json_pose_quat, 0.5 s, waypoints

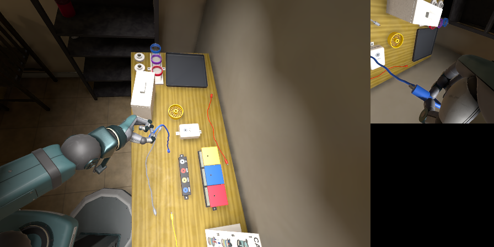R 419 -354 1270, 8 -86 -50, 92 25 -29, 0, tips 18 34 107, 19 51 108, 7 45 62. Base. Camera 221 -386 1818, 40 -10 -91, 6 -99 14
{"arm": {"position": [0.419, -0.354, 1.270], "rotation": [0.307, 0.467, 0.730, -0.394], "gripper": 0.000, "thumb": [0.018, 0.034, 0.107], "index": [0.019, 0.051, 0.108], "middle": [0.007, 0.045, 0.062]}, "base": [0.000, 0.000, 0.000]}

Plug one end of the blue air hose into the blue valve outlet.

{"arm": {"position": [0.419, -0.355, 1.270], "thumb": [0.019, 0.044, 0.102], "index": [0.021, 0.041, 0.102]}, "base": [-0.085, 0.000, 0.000]}
